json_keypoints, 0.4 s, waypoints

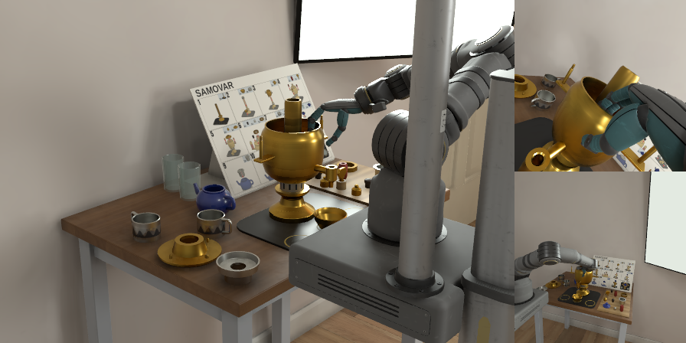R 425 -220 209, 23 35 -91, 88 33 35, 28, tips 13 19 104, 20 60 105, 6 60 105. Base. Camera -587 1065 730, 64 -68 -35, -73 -68 -1
{"arm": {"points": [396.7, -261.7, 318.2, 403.6, -227.5, 200.9, 445.9, -211.7, 217.9], "thumb": [12.5, 19.0, 104.4], "index": [19.7, 60.1, 105.2], "middle": [5.8, 59.6, 105.1]}, "base": [0.0, 0.0, 0.000]}

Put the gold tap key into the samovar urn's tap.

{"arm": {"points": [380.6, -288.9, 363.8, 391.9, -260.1, 246.2, 427.9, -249.3, 259.0], "thumb": [13.0, 23.5, 103.9], "index": [19.8, 57.3, 105.2], "middle": [5.3, 57.2, 104.6]}}
